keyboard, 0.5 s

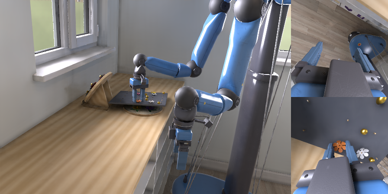R -10 530 1390, 0 100 0, 89 0 45, 35. L 150 511 794, 0 100 0, 0 0 100, 94. Base. Camera 603, 2 35 94, 100 -6 0

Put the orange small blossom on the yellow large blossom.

R> d5 r1 w16 x3
